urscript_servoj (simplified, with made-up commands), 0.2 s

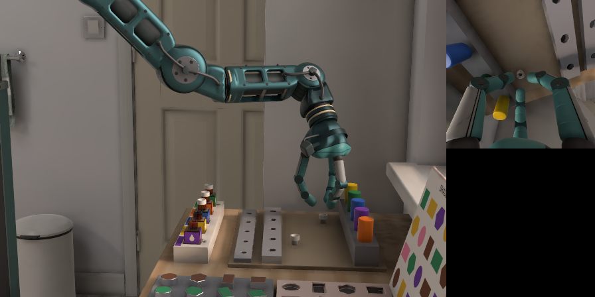R joints -19 36 54 -39 -81 -101, 584 98 59, 0 0 -100, -54 84 0, 28, tips 0 -22 153, 19 11 153, -20 11 153. Torso joints 704. Base. Camera 472 -1232 422, -7 98 -19, 100 7 0
servoj([-0.3255, 0.6331, 0.9437, -0.6809, -1.4167, -1.7683])
rq_move(207)
set_thumb([0.000, -0.022, 0.153])
set_index([0.019, 0.011, 0.153])
set_middle([-0.020, 0.011, 0.153])
set_torso([0.704])
set_base([0.000, 0.000, 0.0000])

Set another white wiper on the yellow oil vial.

servoj([-0.3256, 0.6407, 0.8849, -0.6867, -1.3764, -1.7356])
set_base([0.000, 0.000, -0.0003])
